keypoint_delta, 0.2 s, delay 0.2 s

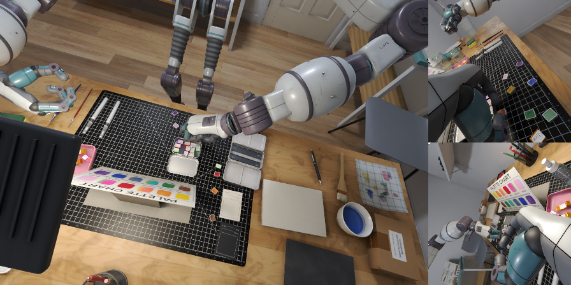R -293 461 389, 85 -4 52, 49 41 -77, 6, tips 24 39 133, 26 77 135, 9 54 93. L 53 638 347, -4 100 0, 99 4 -11, 10, tips 24 -37 133, 26 -80 136, 9 -54 91. Base. Camera 654, 15 87 47, 99 -17 0

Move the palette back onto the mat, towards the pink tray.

R573499475484549517483540524t500500500i500500500m500500500 L563472495492499486501499485t500500500i500501500m500500501 B500500500
